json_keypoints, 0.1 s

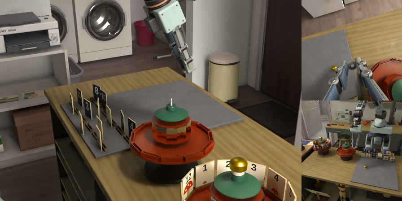R 629 -177 231, 41 0 -91, 0 -100 0, 21. Base. Camera 119 -1088 582, 37 84 -40, 91 -42 -3
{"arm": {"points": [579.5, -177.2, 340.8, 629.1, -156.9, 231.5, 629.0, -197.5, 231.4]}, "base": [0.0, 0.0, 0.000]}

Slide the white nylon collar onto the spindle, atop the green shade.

{"arm": {"points": [542.8, -218.4, 342.8, 592.4, -203.0, 233.5, 592.1, -233.9, 233.4]}, "base": [-0.2, -0.1, 0.000]}
